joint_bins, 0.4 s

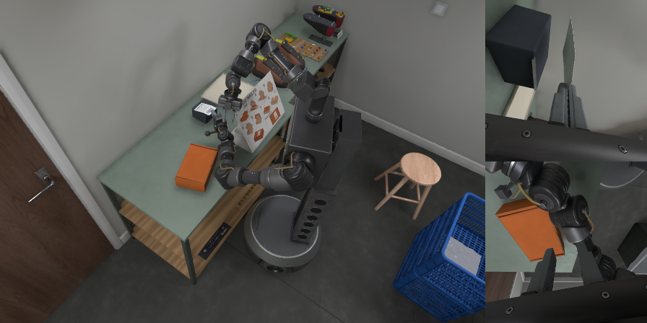R joints 121 26 -99 119 -59 23 103, 442 -65 300, 1 34 -94, -100 2 -1, 30. L joints 56 -5 -96 72 25 -19 -31, 580 -264 130, 59 -81 -2, 3 0 100, 0. Torso joints 716. Base. Camera 195 1020 1443, 8 -59 -80, -97 -22 6

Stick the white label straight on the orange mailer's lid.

128 128 128 128 128 128 128 70 125 174 123 197 149 93 109 0 128 128 128 128
